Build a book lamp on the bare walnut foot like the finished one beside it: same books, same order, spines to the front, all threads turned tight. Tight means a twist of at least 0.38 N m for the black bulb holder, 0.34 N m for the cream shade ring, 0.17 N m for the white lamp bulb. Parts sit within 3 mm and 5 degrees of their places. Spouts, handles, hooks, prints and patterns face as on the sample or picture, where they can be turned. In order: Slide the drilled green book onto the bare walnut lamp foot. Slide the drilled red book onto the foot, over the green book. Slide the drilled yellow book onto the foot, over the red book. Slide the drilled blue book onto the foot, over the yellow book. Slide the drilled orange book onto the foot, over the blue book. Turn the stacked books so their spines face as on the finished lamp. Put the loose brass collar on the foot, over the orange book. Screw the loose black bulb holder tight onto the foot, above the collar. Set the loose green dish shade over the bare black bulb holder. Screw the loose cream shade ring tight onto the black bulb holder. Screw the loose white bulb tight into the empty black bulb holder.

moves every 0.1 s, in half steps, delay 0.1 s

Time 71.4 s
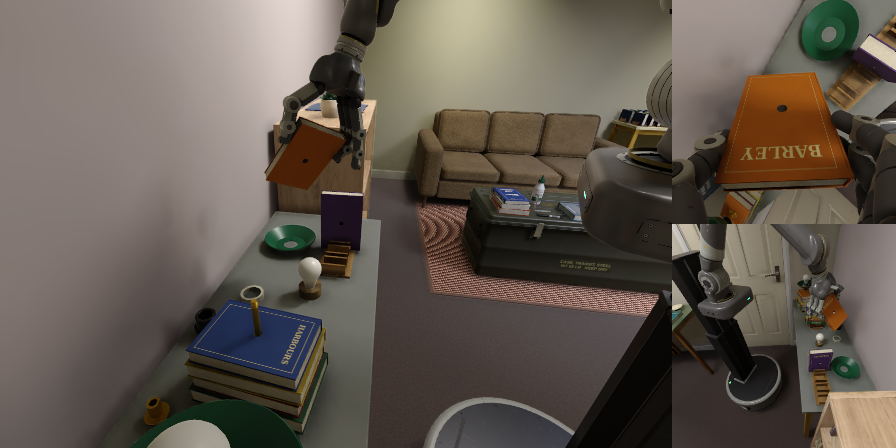C528 R491541413462592488582540541104t500435676i530560678m500562678r470594677e588421380

R484520405537482527500
R488524406536484525500
R490526406536484523500
R491532400536484523500
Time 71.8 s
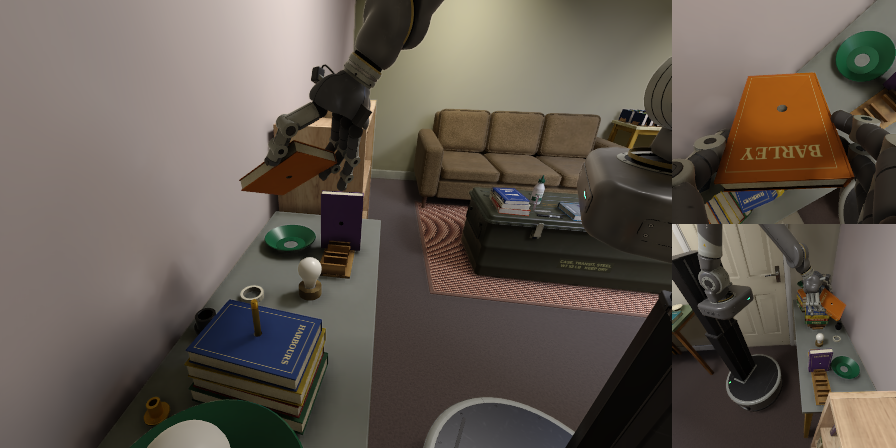C528 R487545392445583506566539564104t500435676i530560678m500562678r470594677e593417372

R493536393536484523500
R494540389534484523500
R496544386534484523500
R496546386533484521500
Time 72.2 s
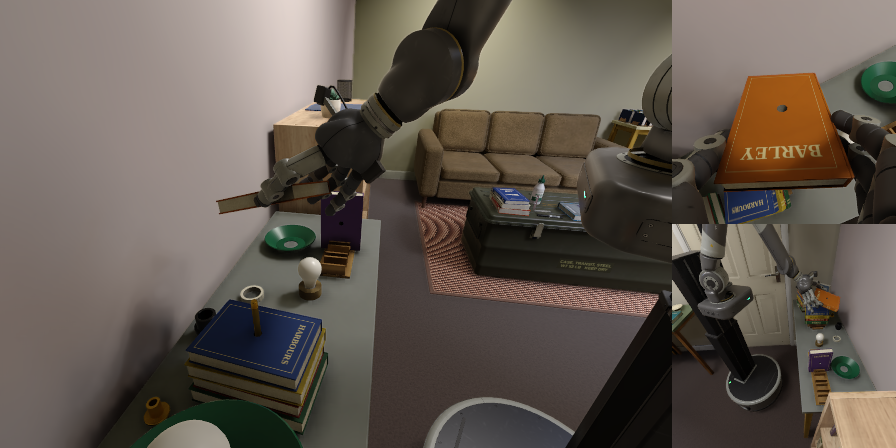C528 R485553369430569519551530581104t500435676i530560678m500562678r470594677e584421363

R498548386533484519500
R499546394530486518500
R500546408526488517500
R500544433519490514500
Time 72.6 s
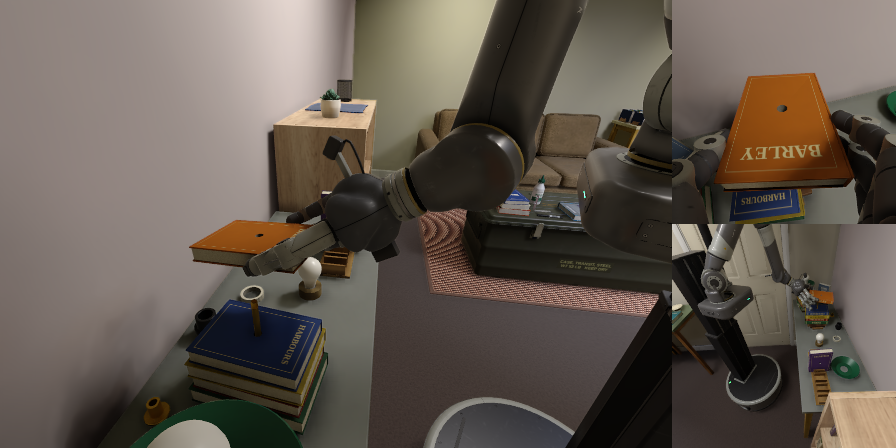C528 R485563345419553525538514591104t500435676i530560678m500562678r470594677e568433346

R499540457512494510500
R500528480507496505500
R500516492
hold
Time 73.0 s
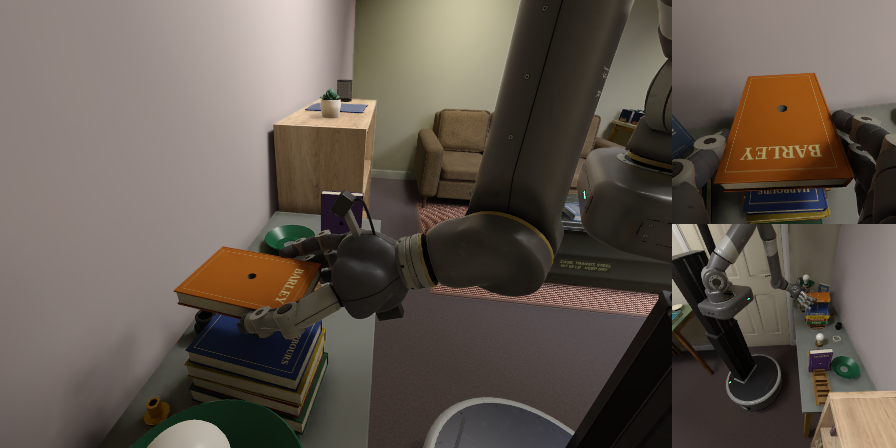C528 R484572334414545526532506594104t500435676i530559678m500562678r470594677e560445334

hold
hold
hold
R500502502498500502500
R498508502
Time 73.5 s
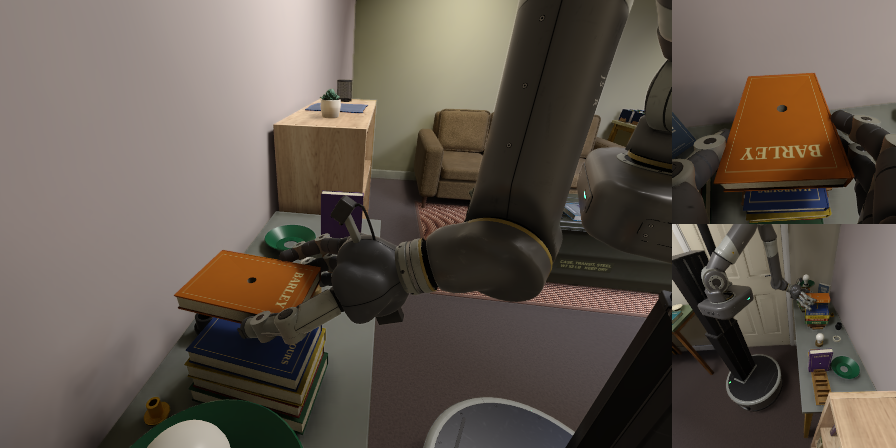C528 R484573334414544526532507595104t500435676i530559678m500562678r470594677e559446334

R498514502496500501500
R498516502
R500516502498498502500
R500512502
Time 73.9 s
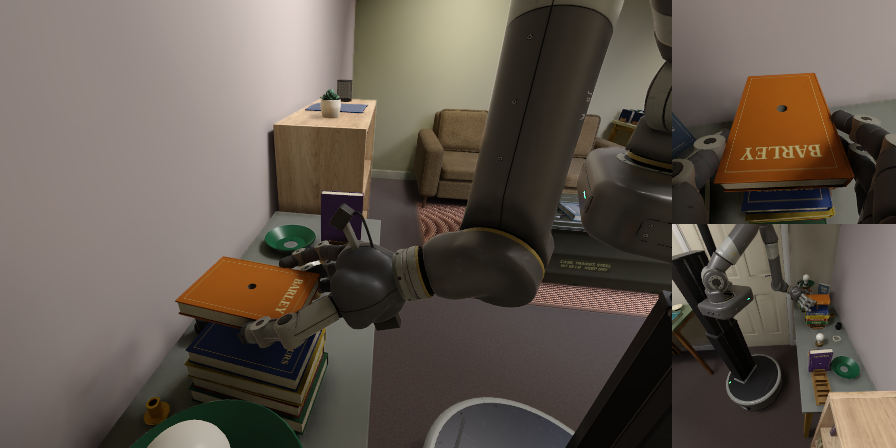C528 R484576334414545525532509594104t500435676i530559678m500562678r470594677e557448334

R500508502
R500504502
hold
hold
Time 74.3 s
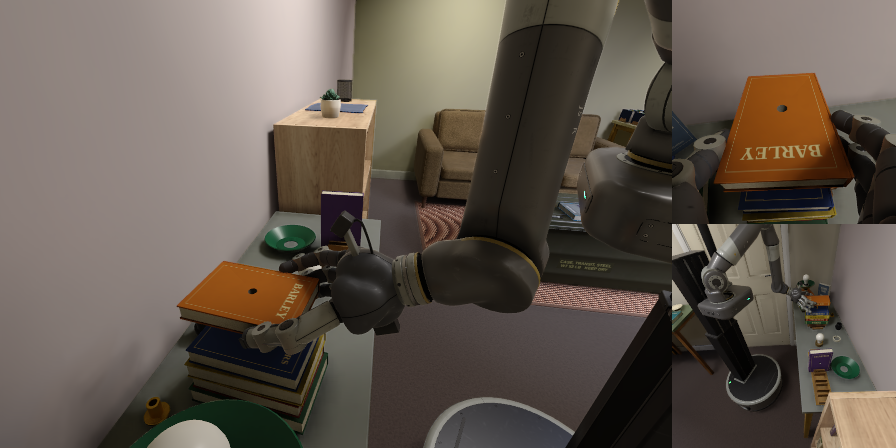C528 R484578334414544524531509595104t500435676i530559678m500562678r470594677e555451333

hold
R500506500502502500500
R500518500
R502530500502500498500
R502540500503500497500
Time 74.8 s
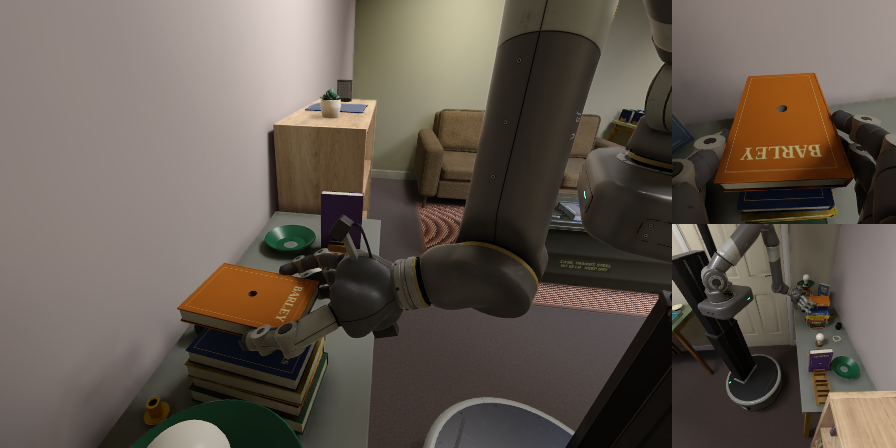C528 R484580334414544525532508594104t500435676i530559678m500562678r470594677e555452332

R500540500503500497500
R500538500503500497500
R502526500
R502514500
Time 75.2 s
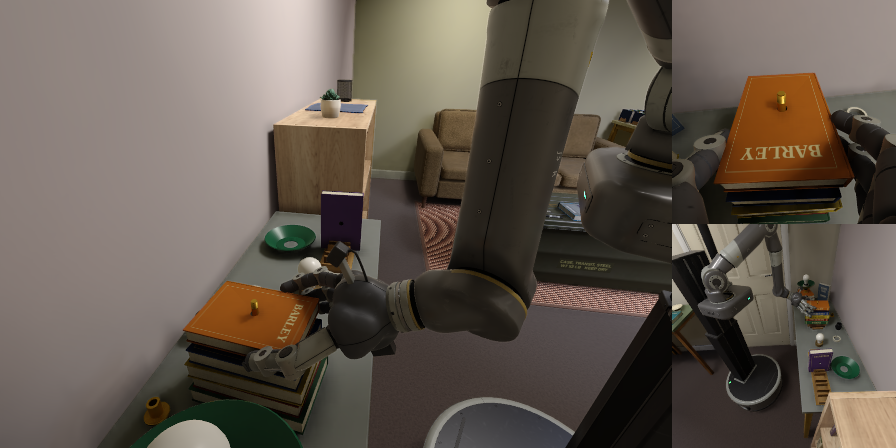C528 R484589334415546526532505595104t500435676i530560678m500562678r470594677e551460330

hold
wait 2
R500500500t500528499i500479499m500476499
Rt500521502i500488501m500480501r500505497
Rt500500504i500517502m500496504r500515492
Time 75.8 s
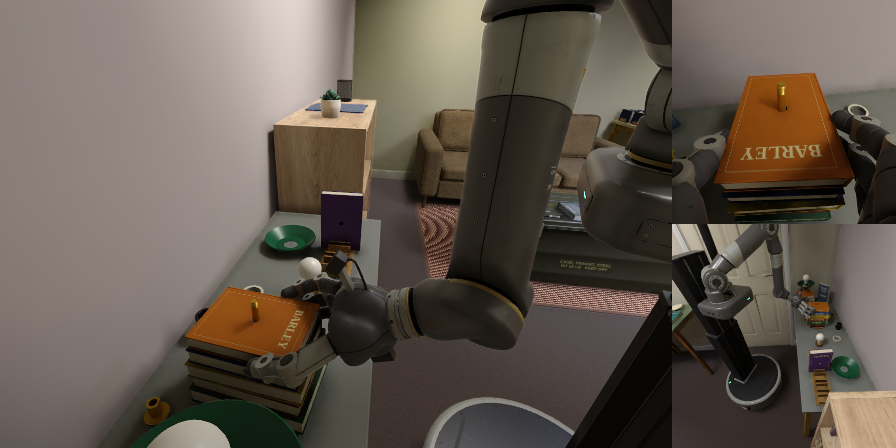C528 R484591334415546526532505595104t500435676i530560678m500562678r470594677e550461330

Rt500482503i500542495m500517503r500524485
Rt500476500i500553485m500524500r500520487
Rt500480498i500546478m500519498r500515489
Ri500525484m500513497r500509493
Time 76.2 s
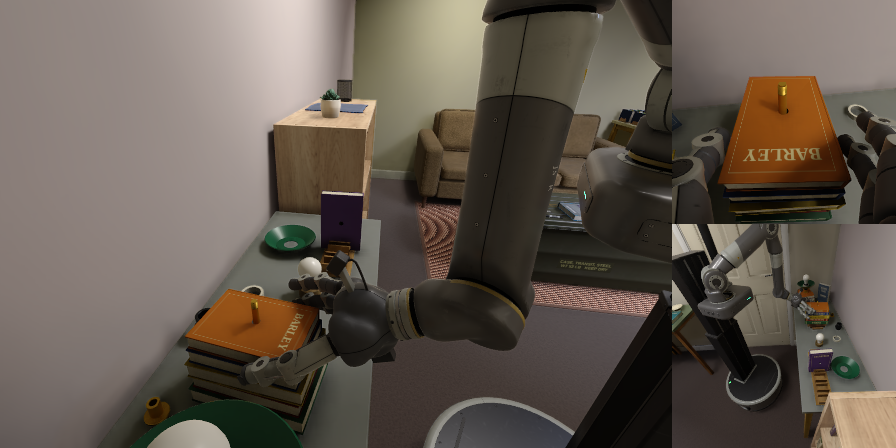C528 R484591334415546526532505595133t500420679i530598675m500577681r470615664e550461329

Rt500494498i500513490m500507498r500506495
Rt500495498
hold
R504498501
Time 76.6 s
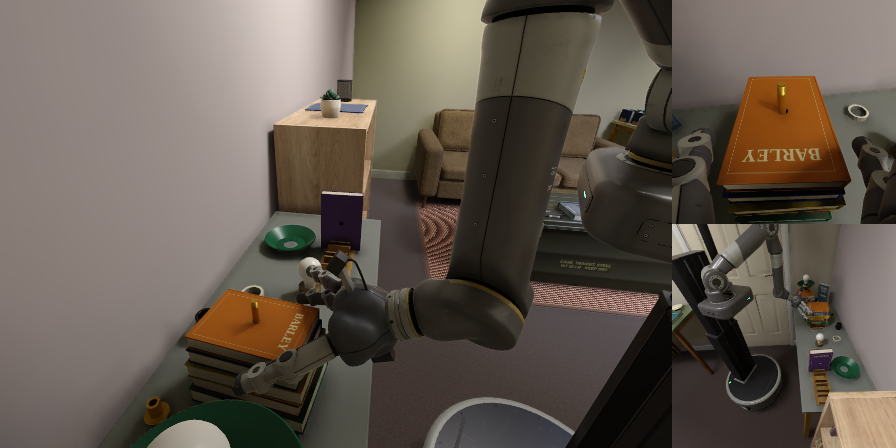C528 R484591334415546526532505595152t500409677i530624658m500590678r470624657e550462330

R510498500
R523496495
R541492489
R559488481
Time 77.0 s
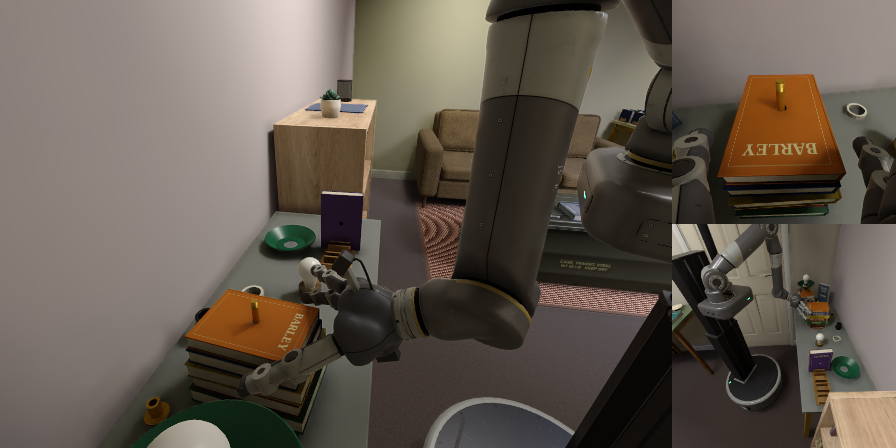C528 R487591334415546526532505595152t500408676i530625657m500590678r470625657e550461329

R575488480500500500500
R577496487500498500500
R566504502502498500500e507510478
R551518530504496501500e491526488
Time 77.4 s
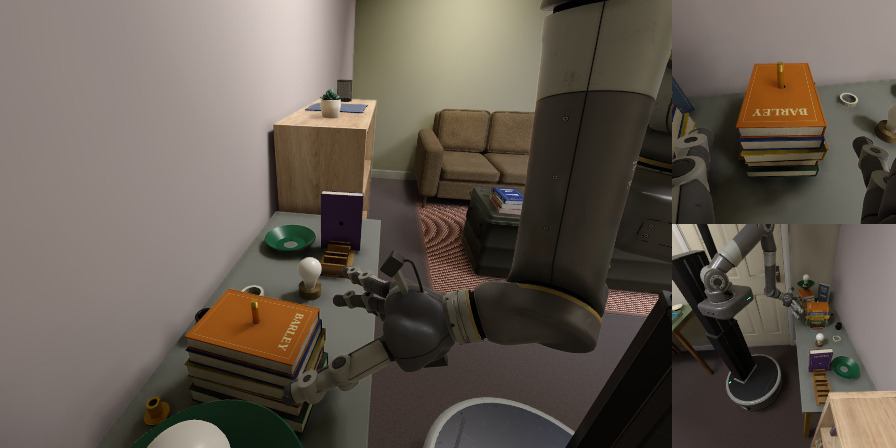C528 R502589330415546525531505595152t500407676i530625657m500590678r470625657e555458323

R537534557506492501500
R522548583508488500500
R515556599509488502500
R512560604509488502500
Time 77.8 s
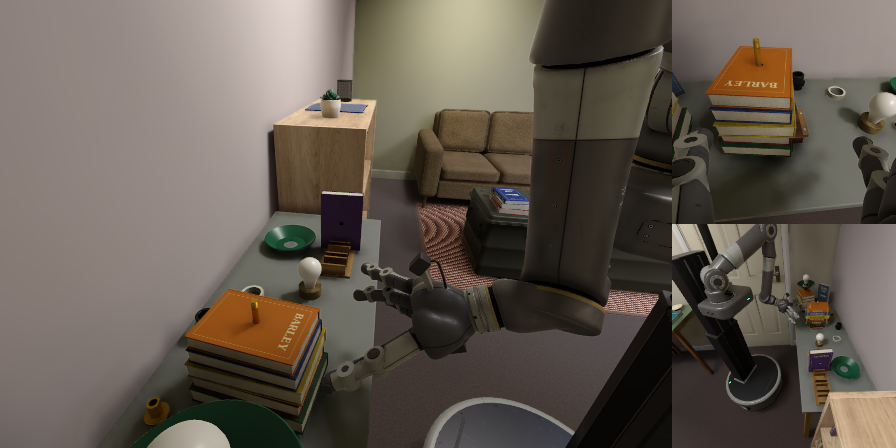C528 R510595341414545522525501597152t500407676i530625657m500590678r470625657e550468322

R512558602510488500500
R506554593508490500500
R499546580506490501500
R485536563506494501500
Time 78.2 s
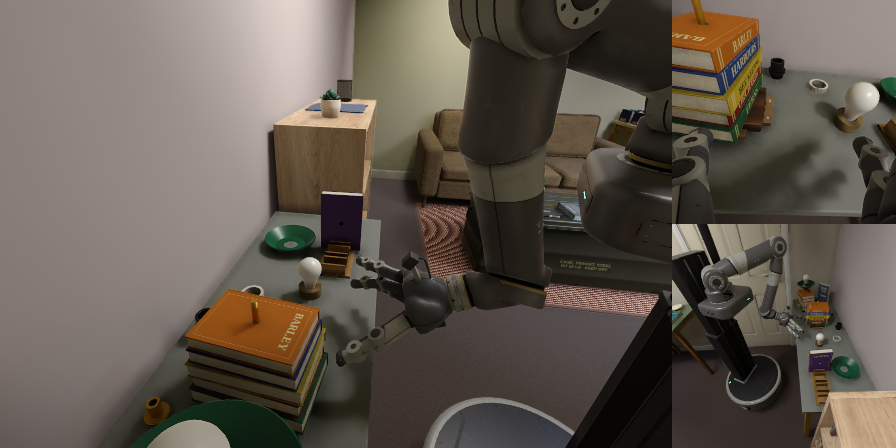C528 R512608363411543517516494598152t500407676i530625657m500590678r470625657e540489329

R473526545
R461516527e496506509
R454508514
R460506505500502500500
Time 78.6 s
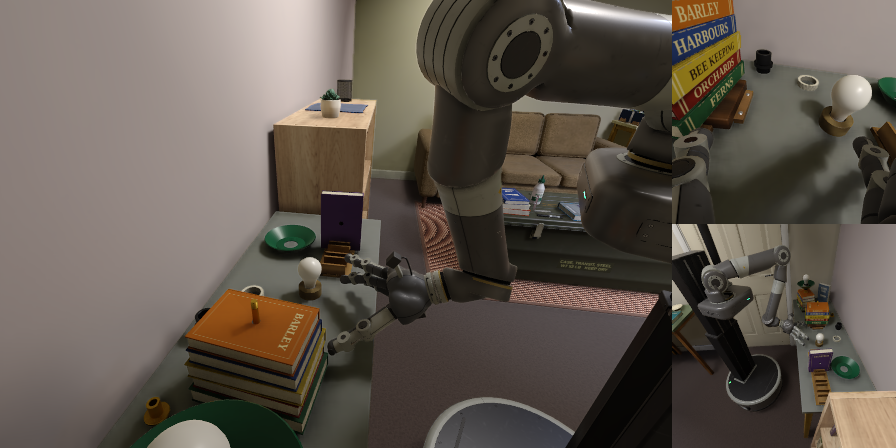C528 R507614374411542516513492599152t500407676i530625657m500591678r470625657e537496335

R472504502500504500500
R489502494500504500500
R503500487500504500500
R509498486500504500500
